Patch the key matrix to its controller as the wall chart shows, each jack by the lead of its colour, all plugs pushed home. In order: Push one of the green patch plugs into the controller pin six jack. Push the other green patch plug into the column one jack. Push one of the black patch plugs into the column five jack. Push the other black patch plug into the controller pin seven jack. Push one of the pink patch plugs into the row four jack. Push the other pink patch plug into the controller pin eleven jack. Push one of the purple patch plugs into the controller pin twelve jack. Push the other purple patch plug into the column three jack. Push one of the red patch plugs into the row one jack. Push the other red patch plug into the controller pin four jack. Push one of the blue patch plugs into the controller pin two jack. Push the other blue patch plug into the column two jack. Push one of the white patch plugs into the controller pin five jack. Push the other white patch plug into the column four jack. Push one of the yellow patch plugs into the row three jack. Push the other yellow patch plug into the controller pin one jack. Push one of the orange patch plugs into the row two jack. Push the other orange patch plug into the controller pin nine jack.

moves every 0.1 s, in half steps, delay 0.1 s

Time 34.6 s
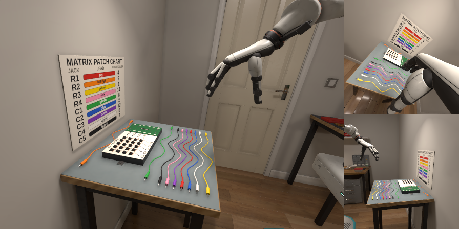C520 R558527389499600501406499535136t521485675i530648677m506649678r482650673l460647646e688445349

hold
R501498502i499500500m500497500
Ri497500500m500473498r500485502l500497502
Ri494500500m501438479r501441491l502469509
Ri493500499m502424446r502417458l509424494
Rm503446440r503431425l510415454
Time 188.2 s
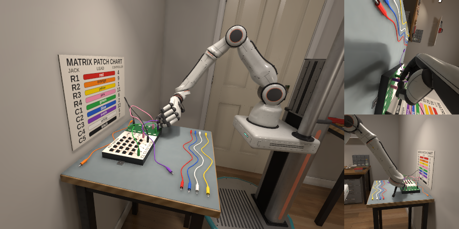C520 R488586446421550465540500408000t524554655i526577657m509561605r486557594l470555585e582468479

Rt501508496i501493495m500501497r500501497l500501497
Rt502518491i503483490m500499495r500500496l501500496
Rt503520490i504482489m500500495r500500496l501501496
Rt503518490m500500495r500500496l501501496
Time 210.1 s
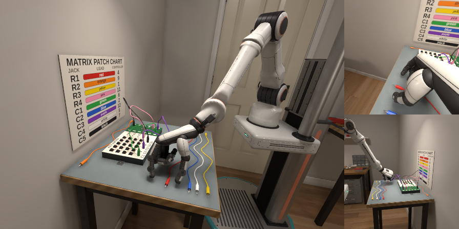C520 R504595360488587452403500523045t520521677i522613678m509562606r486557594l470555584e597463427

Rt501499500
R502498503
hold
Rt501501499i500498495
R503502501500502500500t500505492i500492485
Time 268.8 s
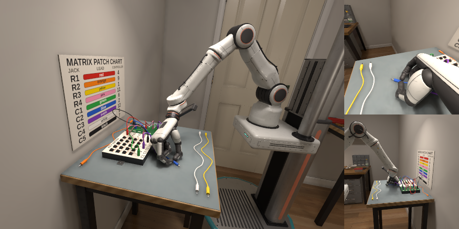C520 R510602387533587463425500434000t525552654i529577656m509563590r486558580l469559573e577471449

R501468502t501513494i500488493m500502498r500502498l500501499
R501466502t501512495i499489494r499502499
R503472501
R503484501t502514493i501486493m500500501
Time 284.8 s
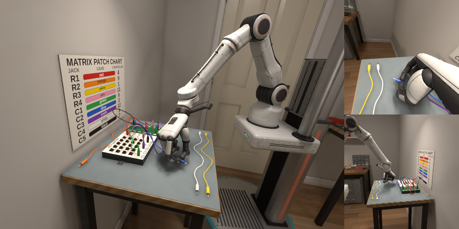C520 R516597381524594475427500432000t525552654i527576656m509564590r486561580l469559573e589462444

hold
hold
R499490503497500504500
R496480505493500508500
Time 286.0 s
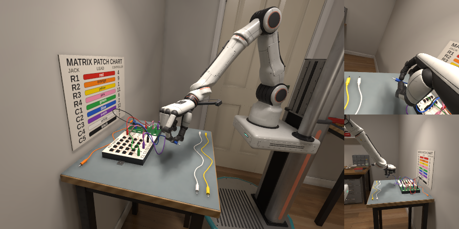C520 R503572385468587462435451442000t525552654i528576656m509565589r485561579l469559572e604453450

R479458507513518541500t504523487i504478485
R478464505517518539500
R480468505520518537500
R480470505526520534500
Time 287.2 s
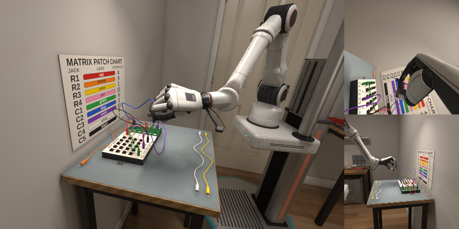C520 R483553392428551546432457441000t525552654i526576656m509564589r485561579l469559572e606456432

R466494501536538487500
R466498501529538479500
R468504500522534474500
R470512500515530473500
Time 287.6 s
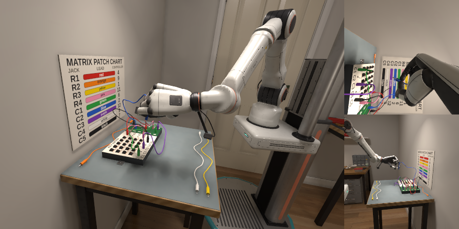C520 R477554394453547575412482456000t525552654i526576656m509564589r485561579l469559572e598465421

R477522504511522478500
R484534504505514484500
R492542502501508490500
R498550501
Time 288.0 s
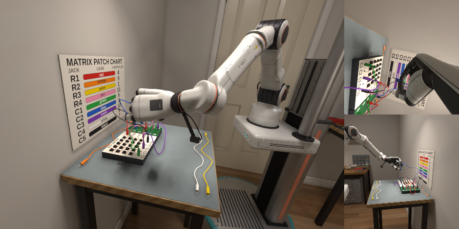C520 R474560395470548582406496467000t525552654i526576656m509564589r485561579l469559572e590475415

R503554501
R503554501
R503556501
R501556502
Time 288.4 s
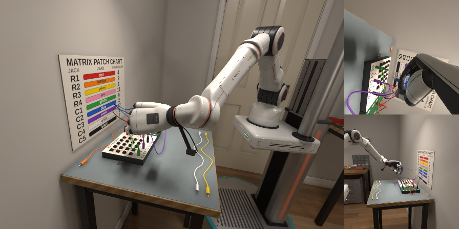C520 R474572395471548583405497468000t525552654i526576656m509564589r485561579l469559572e587480412

R502552503
R502544503
R503532501
R503520501
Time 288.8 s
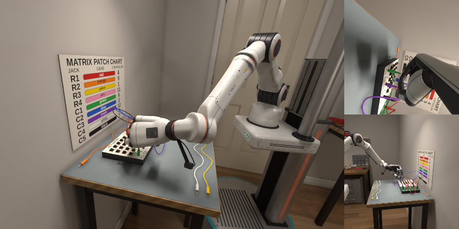C520 R474583395470548582405497468000t525552654i526576656m509564589r485561579l469559572e584486410

R503510501
Rt503524487i505477485
Rt503522488i505479486
Rt502518491i504482489m500500499r500501498l500501499
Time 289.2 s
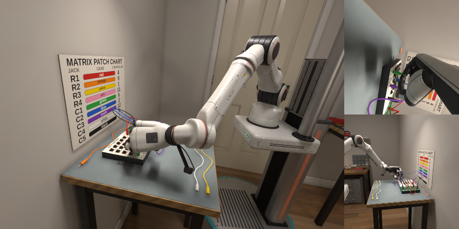C520 R474586395470548582405497468000t525552654i526576657m509564589r485561579l469559572e584487409

Rt501514493i503486492m500501497r500502498l500501498
R502498503t501512495i502488494m500500498
R499498507502500495500m500500501r499500500l501500500
R495500512505500488500m500499502r500499501l501499501
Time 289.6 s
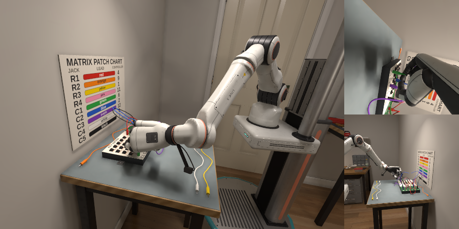C520 R474586396471548583405500468000t525552655i526575657m509565587r485562578l468560571e584486410

R495502512505500488500
R498506508502500492500t502515493i503486492
R504506503
R506504499t502513494i503487493
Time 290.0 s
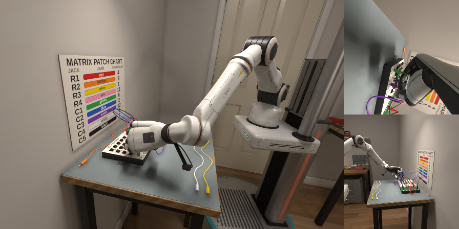C520 R473587397474548584406505468000t524552655i528576657m509564588r486561579l468559571e583487410

R511506496t502516492i502485490
R513504495t503518491i502482489l501500501
R510502494t503521489i501480487
R508500493t505523488i504477485
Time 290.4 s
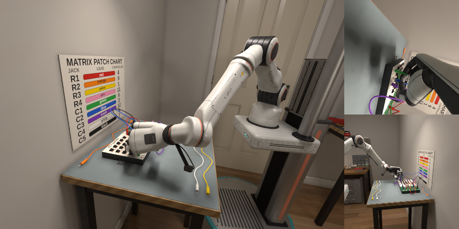C520 R475587395474548584406505468000t523553655i527576658m509564588r486561579l469559572e583487409

R503500494499500503500t505526486i505475483
R501502493i505475482
R500504496499500503500
R502508499
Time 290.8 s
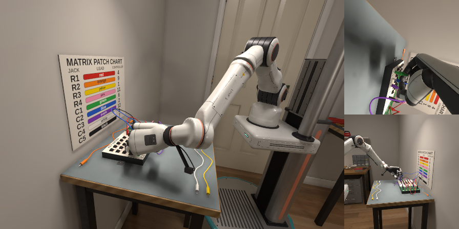C520 R475587394473548584405504468000t522553655i526576658m509564588r486561579l469559572e583488409

R504508503
hold
hold
R504508503
R504510500
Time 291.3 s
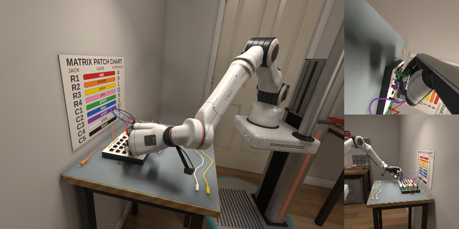C520 R474587394473548583405503468000t522553655i526576658m509564588r486561579l469559572e583488409

R504512500
R504514500
hold
R505512502
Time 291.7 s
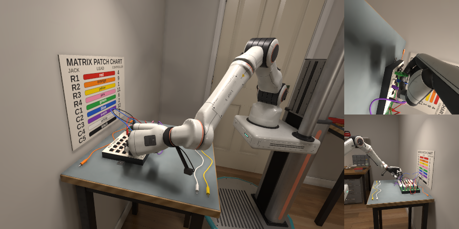C520 R474588394473548583405503468000t520553654i526576658m509564588r486561579l469559572e583489408

hold
hold
R505504502
R505498502
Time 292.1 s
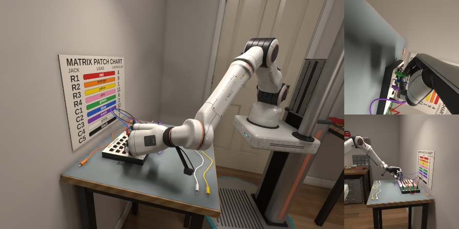C520 R474588394473548583405503468000t520553654i526576658m509564588r486561579l469559572e583489408

R504490503501500502500
R503484505500500504500
R500484509499500510500t506524487i505476484
R500490512498500513500t505520490i504480487m500501499r500501499l500501499
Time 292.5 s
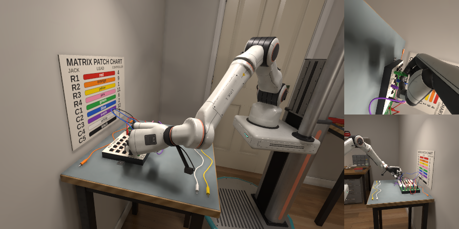C520 R475586394472548583405501468000t522553655i526576658m509564588r486561579l469559572e584487409

R500496509500500509500t504516493i503484490m500501498r499501498l500501498
Rt504515492m500500499l500500499
Rt504517491i503482488m500500501r499500500l501500501
Rt505520489i503480486r500500501
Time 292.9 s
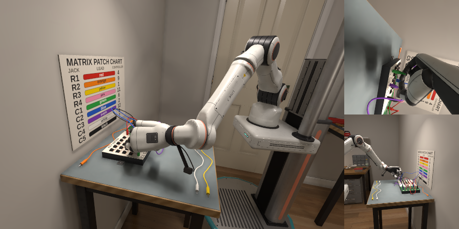C520 R474585395470546583405497468000t522553655i528576658m509565587r485562577l468560570e584487409

Rt505522488i504478485m500500501l501500501
R500500504499500503500t505525486i504476483
R498504508500500504500t506526485i506475482m500499501
R497508511500500504500
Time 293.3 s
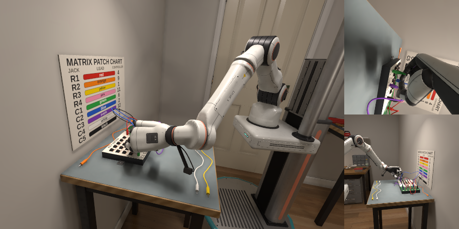C520 R474586396469546583406495468000t522553655i526576658m509564588r485562579l468560572e583487409

R498508508
R501506506501500502500
R505506502t505522488i505478485m500501499
R508506498t504517491i504482489m500501498r500500499l500500499
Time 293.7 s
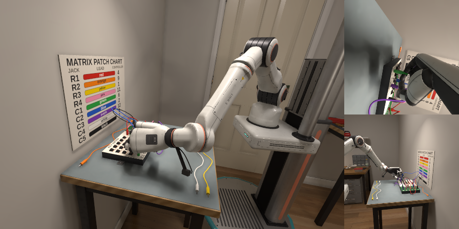C520 R473587397468545583406493468000t522553655i526576658m509564589r485562579l468560572e583488409

R511506496t504519490i504481488m500500499l501500500
R512506493t505521489i505479486
R514506492t505523487i505476484m500500501r500500501
R510504494t506526485i506474482m500500501
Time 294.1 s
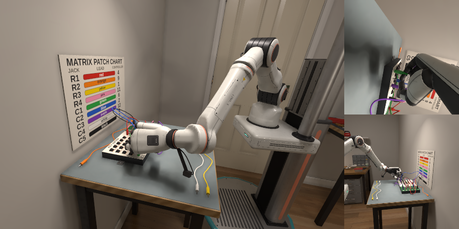C520 R475588395468545583406493468000t522553655i526576658m509564588r486562578l468560571e584489408

R509500495
R504502495
R500502496498500501500
R500504496
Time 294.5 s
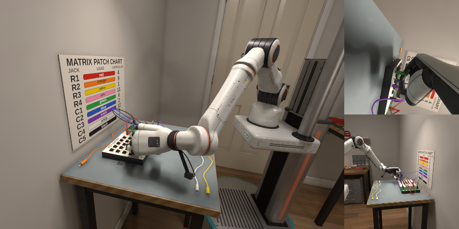C520 R475588394468545584406493468000t521553655i526576658m509564588r486562579l469560572e583489407

R501506497
R503506498499500498500
hold
hold
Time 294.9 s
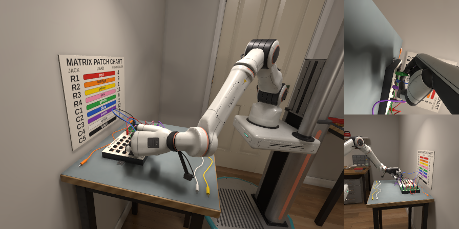C520 R475588394468545584406493468000t521553655i526576658m509564588r486562579l469560572e583490407

R503506498
R503508498
R503510498
R503510498
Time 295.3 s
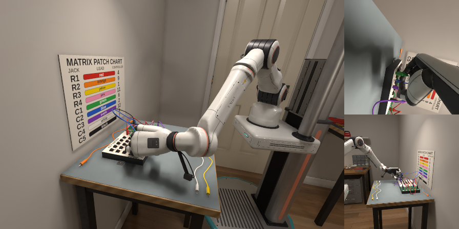C520 R475589394468545584406493468000t521553655i526576658m509564588r486562579l469560572e583490407

hold
hold
hold
R503510501
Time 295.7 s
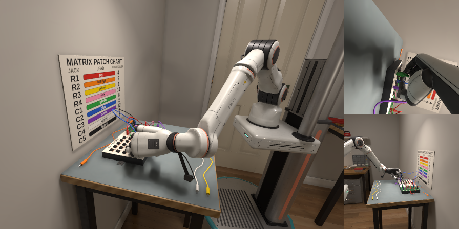C520 R475589393468545583406493468000t520553655i526576658m509564588r486562579l469560572e583491407

R504514503
R504518503
R505522504
R505526504501500497500
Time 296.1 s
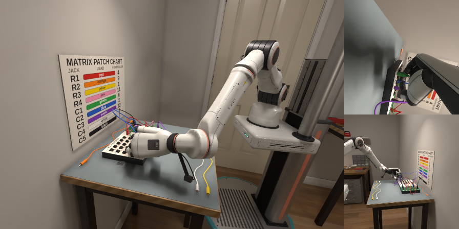C520 R475590393468545583406493468000t519553655i526576658m509564589r486562579l469560572e583491406

R506526506
R506524506
hold
hold
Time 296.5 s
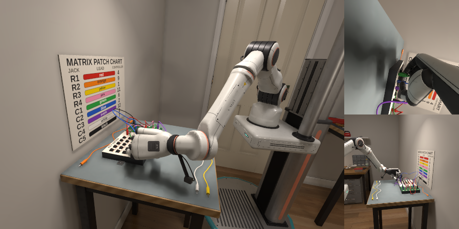C520 R475591393468545583406493468000t519553655i526576658m509565589r486562579l469560572e583492406

R503512505t508523487i505477483m500499501r500499501l501499501
R501506502500500500500t507513493i503489491m500498506r500497504l500500504
R501502502t506500498i500503496m499498512r500498508l501497509
R501500502500500500500t505496500i499509499m499499512r500498508l501497507
R499490503498500497500t504495500i498509499m499500512r500499505
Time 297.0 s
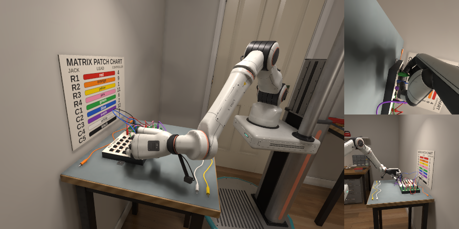C520 R475591393468546583406493468000t524552654i527580656m509561599r486559587l469557579e583491406

R497478504497500490500t502495501i498508501m500500506r500500503l500500502
R497474506498500488500t500498501m500501507r500500503l500500502
R498476505497502490500m500502506r500500503l501500502
R500484504497502495500t499501500i499500500m500501503r500500503l501500502
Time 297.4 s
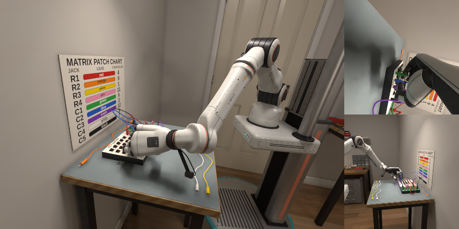C520 R475587394471549582406499467005t525548655i525588657m509561607r486558590l469556582e584487409

Ri500497500m500500499r500499502l501500502
Rm500500497r500499502l500499502
R503498501
Rt500501500i500497500m500500499
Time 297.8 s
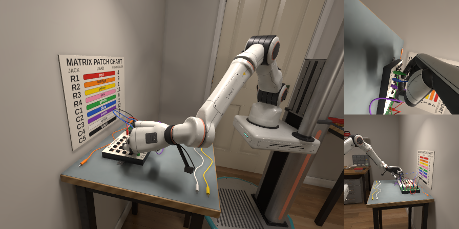C520 R475586394472550582405500468004t524549655i525586657m509562606r486557593l469556584e584487409

Rt500504500i501494500l501500500
hold
Rt500504500i501494499
Rt500503500i501494499
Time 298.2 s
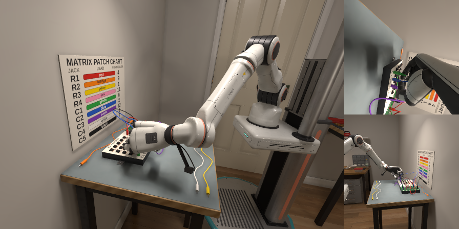C520 R475586394472550582405500468000t524552655i526581658m509562605r486557594l470556584e584487409

Rt500503500i500494500
Rt500498500i500494500
Ri501494499
Rt501503498i501495497
